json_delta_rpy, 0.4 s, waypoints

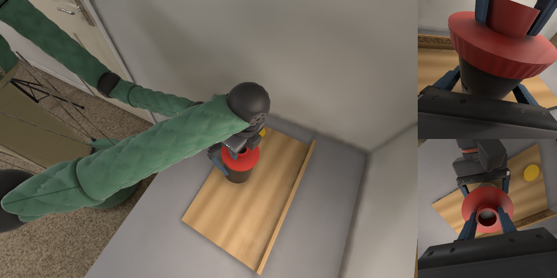R 1002 -2 191, 1 0 -100, 51 86 1, 45. L 999 0 86, 76 -53 -38, -57 -82 0, 103. Camera 1010 -261 719, -18 45 -88, 96 26 -6

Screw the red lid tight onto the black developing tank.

{"right": {"position": {"x": 0.6, "y": 0.0, "z": -4.8}, "rotation": {"roll": 0.0, "pitch": 0.0, "yaw": -3.7}, "grip": 0.32}, "left": {"position": {"x": 0.0, "y": 0.4, "z": -0.7}, "rotation": {"roll": 0.0, "pitch": -0.1, "yaw": 0.0}, "grip": 0.85}}
